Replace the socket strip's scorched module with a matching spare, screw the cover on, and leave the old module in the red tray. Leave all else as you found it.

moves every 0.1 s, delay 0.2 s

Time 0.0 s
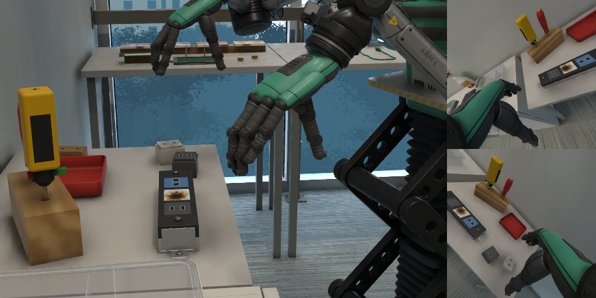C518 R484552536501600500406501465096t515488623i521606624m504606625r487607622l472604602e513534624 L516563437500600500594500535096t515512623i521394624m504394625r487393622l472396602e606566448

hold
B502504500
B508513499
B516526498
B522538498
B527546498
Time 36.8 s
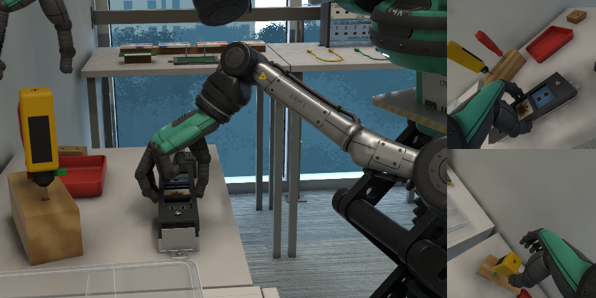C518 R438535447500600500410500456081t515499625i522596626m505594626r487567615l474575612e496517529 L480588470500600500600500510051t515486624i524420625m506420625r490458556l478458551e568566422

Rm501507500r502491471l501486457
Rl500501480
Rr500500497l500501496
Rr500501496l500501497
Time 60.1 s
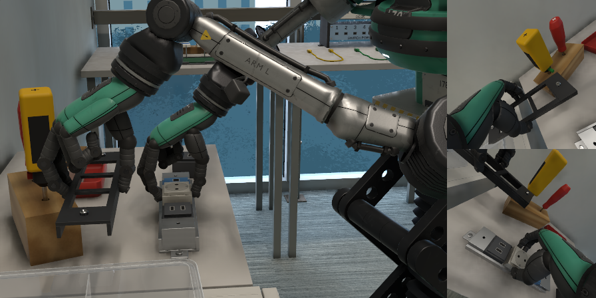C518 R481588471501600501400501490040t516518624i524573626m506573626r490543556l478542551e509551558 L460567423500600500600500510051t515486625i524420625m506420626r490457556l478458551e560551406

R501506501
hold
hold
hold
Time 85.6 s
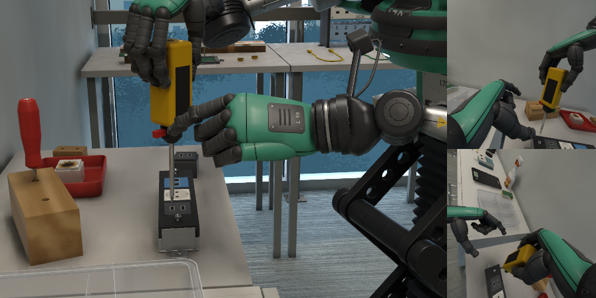C518 R484538445500600500437500422036t515520624i522571625m505571625r488571622l472567609e497529540 L495555425444560557583540539054t515500624i515406625m506456574r490460566l478460559e623536382

L506502481474509483500
L513502490474510483500
L519503497475511482500
L522502504476511483500
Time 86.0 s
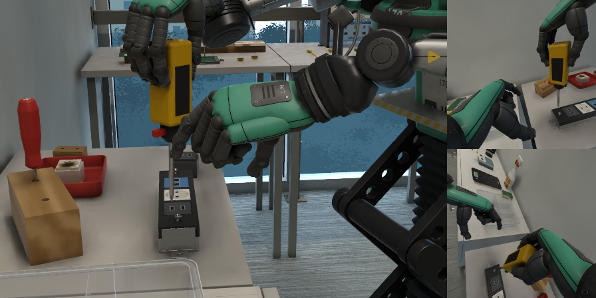C518 R484538445500600500437500422036t515520624i522571625m505571625r488571622l472567609e497529540 L500558416475592530597523511054t515500624i515406625m506456574r490460566l478460559e616519374

L522501510477510484500
L518501510482508488500
L512500508488505492500
L507500504494502496500
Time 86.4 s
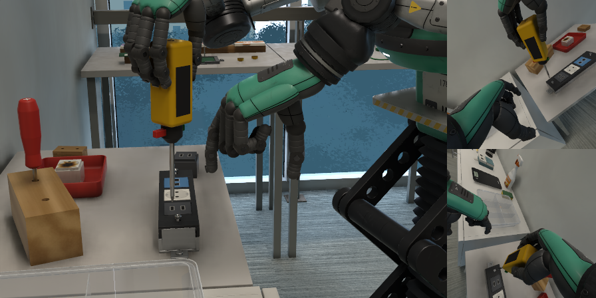C518 R484538445500600500437500422036t515520624i522571625m505571625r488571622l472567609e497529540 L509559418497600504600503494054t515500624i515406625m506456574r490460566l478460559e610523374

hold
hold
L500500501500500500500
hold
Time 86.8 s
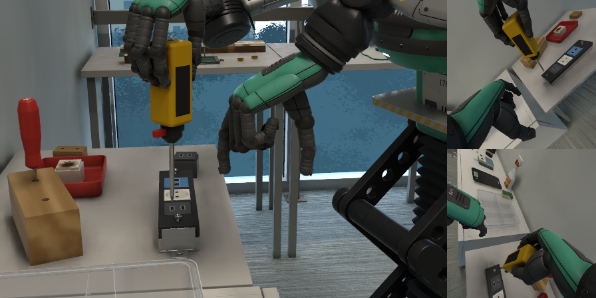C518 R484538445500600500437500422036t515520624i522571625m505571625r488571622l472567609e497529540 L511559418500600500600500493054t515500624i515406625m506456574r490460566l478460559e608525374

R500500500
R502503501 L500499500
R505507501
R505509501
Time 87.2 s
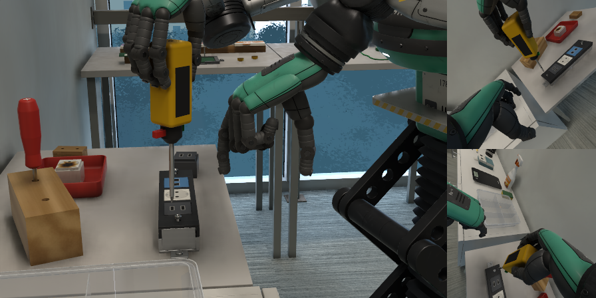C518 R484539445500600500437500422036t515520624i522571625m505571625r488571622l472567609e497529540 L510559419500600500600500493054t515500624i515406625m506456574r490460566l478460559e608525374

R504509501
R502508501
R501507501
R501507500
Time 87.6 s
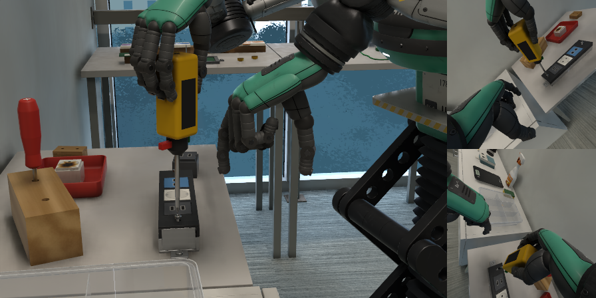C518 R486543446500600500437500422036t515520624i522571625m505571625r488571622l472567609e498532542 L510559418500600500600500493054t515500624i515406625m506456574r490460566l478460559e608525374

R501508500
R500509500
hold
hold
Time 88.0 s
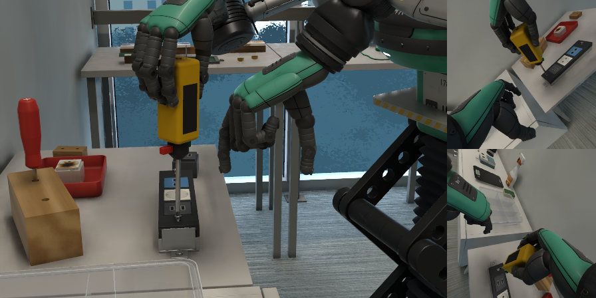C518 R487544446499600499437499422035t516520624i522571625m505571625r488570621l472567609e498533542 L511559419499600500600501493054t515500624i515406625m506456574r490460566l478460559e608525374

R499508501
hold
hold
hold
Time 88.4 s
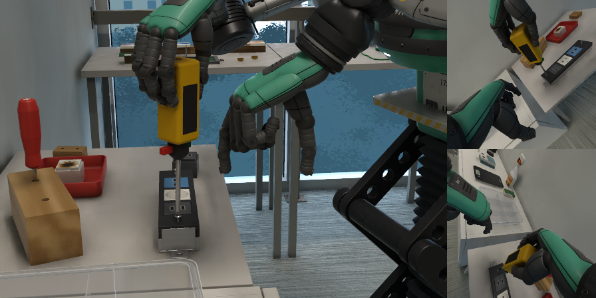C518 R486544446499600499437499422035t516520624i522571625m505571625r488570621l472567609e498533542 L511559419500600500600500493054t515500624i515406625m506456574r490460566l478460559e608525374

hold
hold
hold
hold
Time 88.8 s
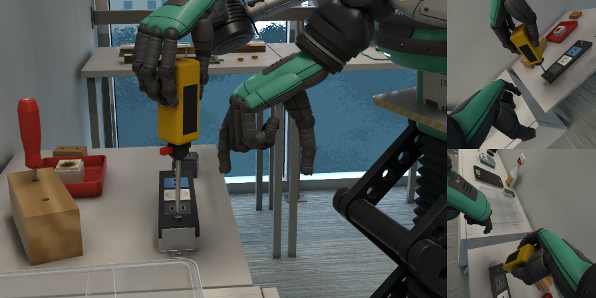C518 R486544446499600499437499422035t516520624i522571625m505571625r488570621l472567609e498533542 L511559419500600500600500493054t515500624i515406625m506456574r490460566l478460559e608525374

hold
hold
hold
hold
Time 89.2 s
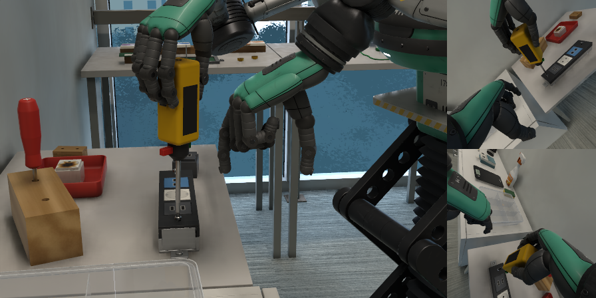C518 R486545446499600499437499422035t516520624i522571625m505571625r488570621l472567609e498533542 L511559419500600500600500493054t515500624i515406625m506456574r490460566l478460559e608525374

hold
hold
hold
hold
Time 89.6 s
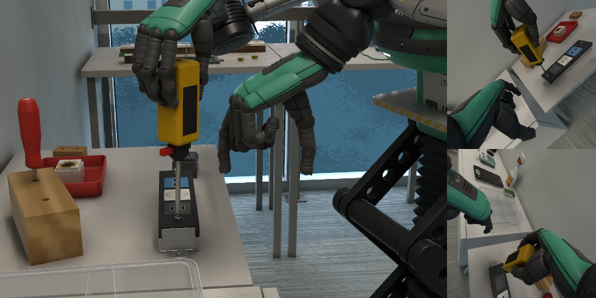C518 R486545446500600499437499422035t516520624i522571625m505571625r488570621l472567609e498533542 L511559419500600500600500493054t515500624i515406625m506456574r490460566l478460559e608525374

hold
hold
hold
hold
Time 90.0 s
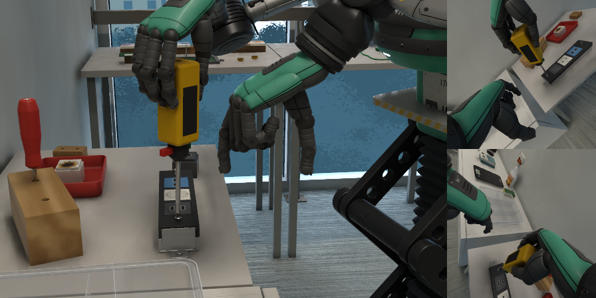C518 R486545446500600499437499422035t516520624i522571625m505571625r488570621l472567609e498533542 L511559419500600500600500493054t515500624i515406625m506456574r490460566l478460559e608525374

hold
hold
hold
hold
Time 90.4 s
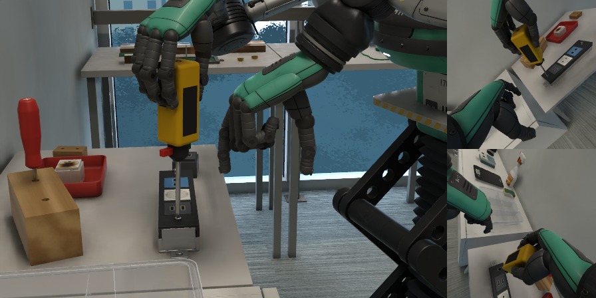C518 R486545446500600499437499422035t516520624i522571625m505571625r488570621l472567609e498533542 L511559419500600500600500493054t515500624i515406625m506456574r490460566l478460559e608525374

hold
hold
hold
hold
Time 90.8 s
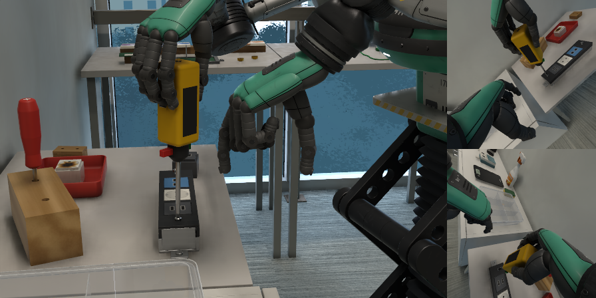C518 R486545446500600500437499422035t516520624i522571625m505571625r488570621l472567609e498533542 L511559419500600500600500493054t515500624i515406625m506456574r490460566l478460559e608525374

hold
hold
hold
hold
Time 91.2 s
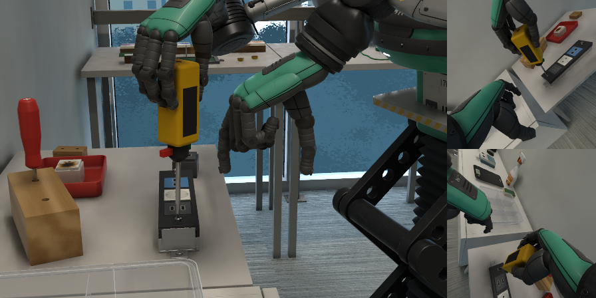C518 R486545446500600500437499422035t516520624i522571625m505571625r488570621l472567609e498533542 L511559419500600500600500493054t515500624i515406625m506456574r490460566l478460559e608525374

hold
Rt501540485i498477493r501493498
hold
hold
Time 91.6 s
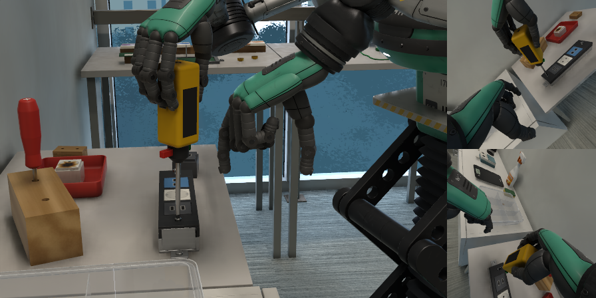C518 R486545446500600500437500422035t515520624i520571625m504571625r488571621l472567609e498533542 L511559419500600500600500493054t515500624i515406625m506456574r490460566l478460559e608525374

hold
R499505501
R499506501
Rt506540485i500479493r501493498
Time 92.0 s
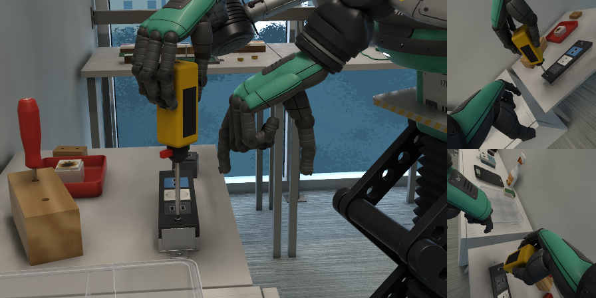C518 R486545445500600500437499422036t512520624i520570625m504571625r488572622l472567609e498533542 L511559418500600500600500493054t515500624i515406625m506456574r490460566l478460559e608525374

hold
Rt512541486i500481494r500492498
hold
Rt517541486r500491498
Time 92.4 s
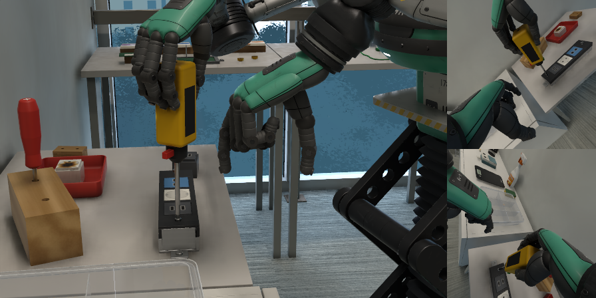C518 R487545445500600499438499422035t505520623i521568625m505572625r489576622l472567609e498533542 L511559418500600500600500493054t515500624i515406625m506456574r490460566l478460559e608525374

hold
R499506502t520542485r500491498
hold
Rt523542485r499491498
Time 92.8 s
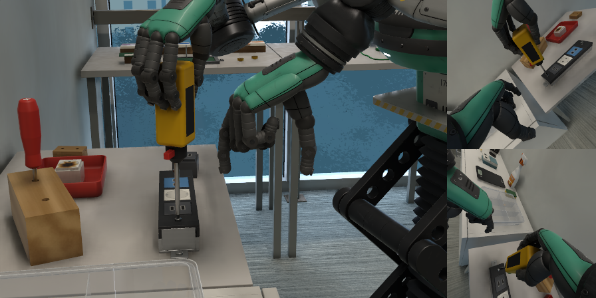C518 R487545445499600500439499421035t504520623i521567625m506572625r489577622l472567609e498533542 L511559418500600500600500493054t515500624i515406625m506456574r490460566l478460559e608525374

hold
R499503501501501499500t525542484
R499501502501497499500
R499499502500493500500
R500498502500489500500
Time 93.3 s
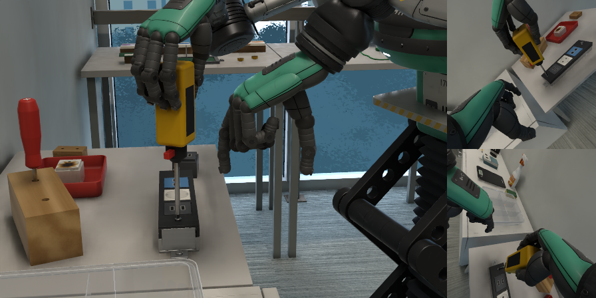C518 R486545446500600500442500418035t507519624i522568625m506572625r488576621l472567609e498533543 L510559419500600500600500493054t515500624i515406625m506456574r490460566l478460559e608525374

R501498502500487500500
R501497501500487500500t519542483i498480493m499486495r500493498
R502496501500488501500
R502495501499489501500t514541484i498477493r500494499
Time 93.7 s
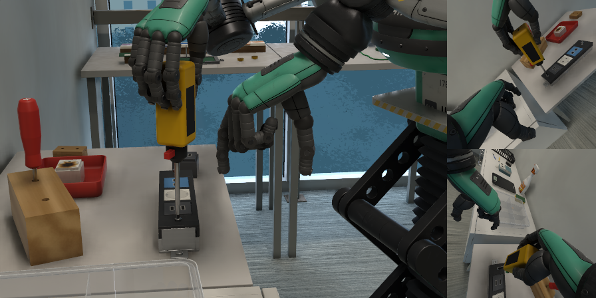C518 R486545446500600500458501409036t515520624i522570625m505572625r488573621l472567609e498533545 L510559419500600500600500493054t515500624i515406625m506456574r490460566l478460559e608525374

R502493501499492500500
R502492501500495500500
R502491501500497500500t508539485i500475492r501495499
R502489500
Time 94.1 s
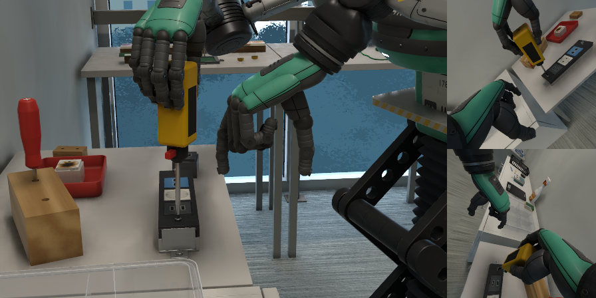C518 R486545447500600500474500403035t521521624i520572626m505571625r487570621l472567609e498533546 L510559418500600500600500493054t515500624i515406625m506456574r490460566l478460559e608525374

R502489500t498539484i501476492m500488496r500497500
hold
R502489501
Rt500539484i499476493r501496499
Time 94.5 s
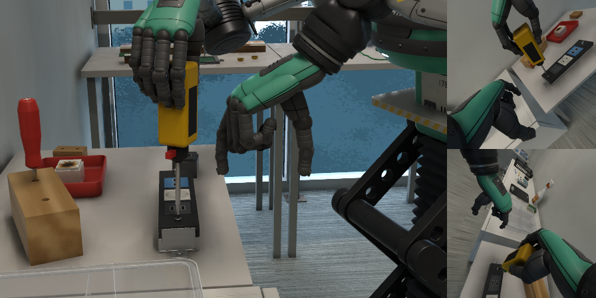C518 R486542446500600499476499403035t520521624i521572626m504571625r487570621l472567609e498532545 L510559418500600500600500493054t515500624i515406625m506456574r490460566l478460559e608525374

hold
hold
R500501500
R500501501
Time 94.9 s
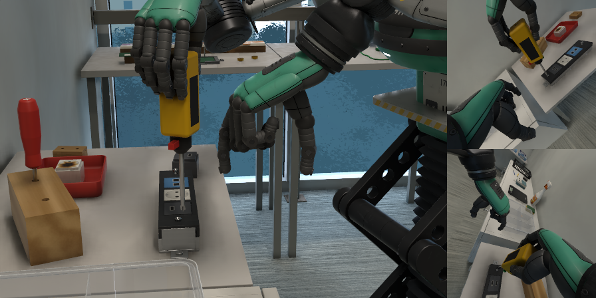C518 R487542447500600500476500403035t520522624i521572626m504571626r488570621l472567609e498532545 L510559418500600500600500493054t515500624i515406625m506456574r490460566l478460559e608525374

hold
hold
hold
R500494501
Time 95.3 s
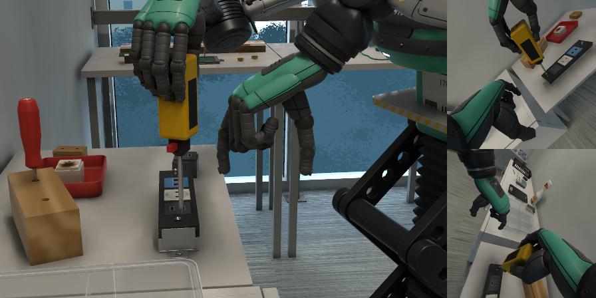C518 R486543447500600500475500403035t520522624i521572626m504571626r488570621l472567609e498532546 L510559418500600500600500493054t515500624i515406625m506456574r490460566l478460559e608525374

R500490504
R498491518500504501500
R496495534500509501500t502539485
R495497547500513500500
R495498555500514500500e507501549
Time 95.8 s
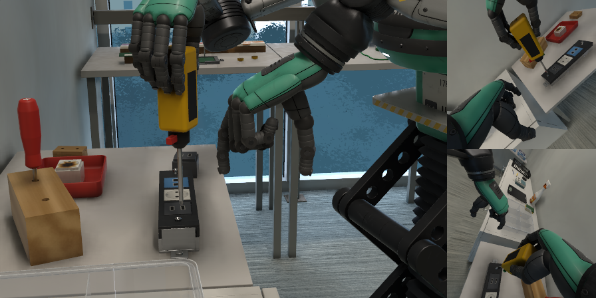C518 R485540454499600500469500405035t520522624i521572626m504571626r488570621l472567609e498532552 L510559418500600500600500493054t515500624i515406625m506456574r490460566l478460559e608525374

R494499558500515500500e511499553
R494499557500515500500
R495499554500514500500
R495500548501512500500
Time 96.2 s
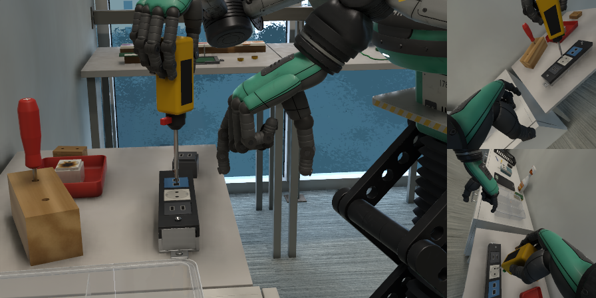C518 R482540478499600499449499414035t521522624i521572626m504571626r488569621l472567609e502532574 L510559419500600500600500493054t515500624i515406625m506456574r490460566l478460559e608525374

R496499536501509500500
R497499523501506499500
R499499511
R500499503500501500500
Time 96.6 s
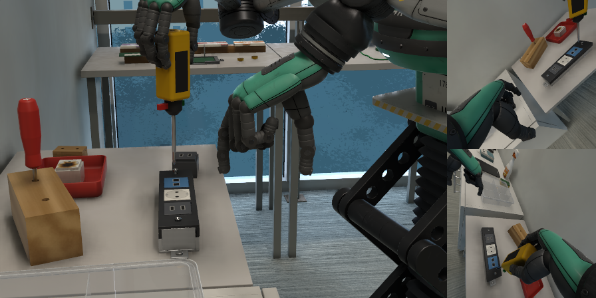C518 R481540494499600499438499422035t521522624i521572626m504571626r488569621l472567609e509530588 L510559419500600500600500493054t515500624i515406625m506456574r490460566l478460559e608525374

hold
hold
hold
hold
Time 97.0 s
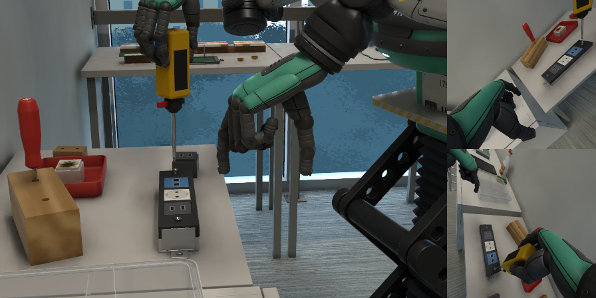C518 R480540495499600499437499423035t521522624i521573626m504571626r488569621l472567609e510530589 L510559419500600500600500493054t515500624i515406625m506456574r490460566l478460559e608525374

hold
R501497500
R501496500
R501497500
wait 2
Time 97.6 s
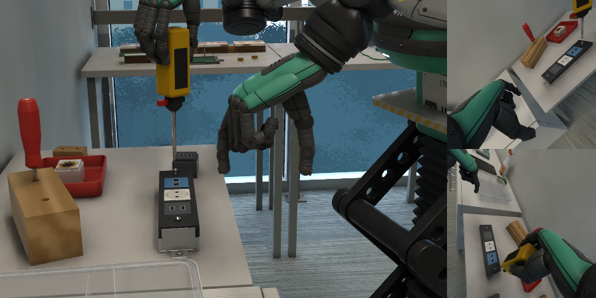C518 R481540495499600499437499423035t521522624i521573626m504571626r488569621l472567609e509530589 L510559419500600500600500493054t515500624i515406625m506456574r490460566l478460559e608525374

R501503499
R501506499
R501507499
R501507499
R501507500
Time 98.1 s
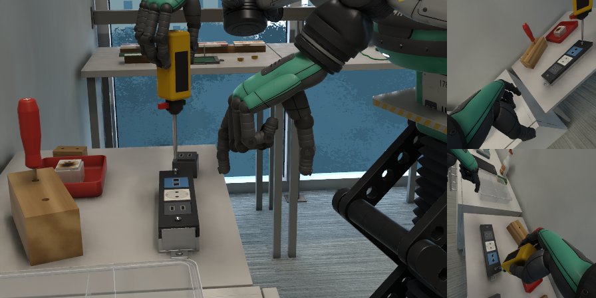C518 R481542495499600499437499423035t521522624i521573626m504571626r488569621l472567609e510531589 L510559419500600500600500493054t515500624i515406625m506456574r490460566l478460559e608525374

R500507500
R500507500
R500510501
R500511501
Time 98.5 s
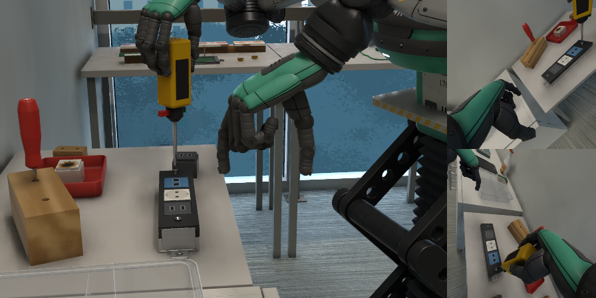C518 R481544494499600499437498423035t521522624i520573626m504571625r488569621l472567609e511531590 L511559419500600500600500493054t515500624i515406625m506456574r490460566l478460559e608525374

hold
Rt498539484r500497500
hold
hold
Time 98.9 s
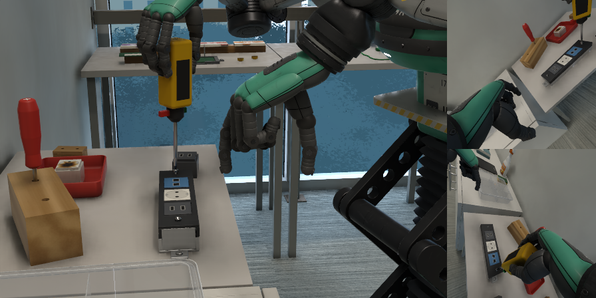C518 R481544494498600498437498423035t522522624i520573626m504571625r488569621l472567609e511532590 L511559418500600500600500493054t515500624i515406625m506456574r490460566l478460559e608525374

hold
hold
hold
hold
